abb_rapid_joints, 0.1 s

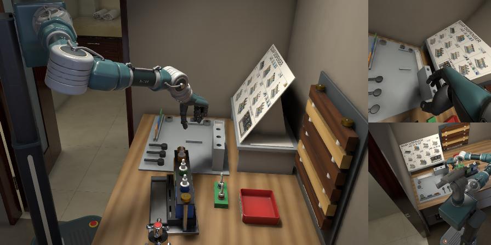R joints 106 97 -125 112 87 -34 -8, 438 -386 201, 4 2 -100, 93 36 5, 46, tips 15 16 125, 24 78 126, 6 77 125, -10 41 66, -21 39 60. Torso joints 856. Base. Camera -58 -1292 750, 40 78 -47, 89 -45 2
MoveAbsJ [105.9,97.1,-124.7,111.6,86.6,-34.0,-8.1], vmax, fine, tool0;
g_MoveTo 46.5;
Set_thumb [14.8,15.8,124.8];
Set_index [23.8,77.5,125.8];
Set_middle [6.2,77.1,125.4];
Set_ring [-9.8,40.7,66.2];
Set_little [-21.5,38.7,59.8];
Set_torso [856.1];
Set_base [0.0,0.0,0.0];

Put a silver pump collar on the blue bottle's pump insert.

MoveAbsJ [102.8,84.9,-126.8,107.8,88.6,-27.9,-7.4], vmax, fine, tool0;
Set_thumb [14.9,15.9,124.8];
Set_index [23.8,77.6,125.8];
Set_middle [6.1,77.2,125.4];
Set_ring [-9.9,40.8,65.7];
Set_little [-21.2,38.7,59.8];
Set_base [-0.1,-0.1,0.0];
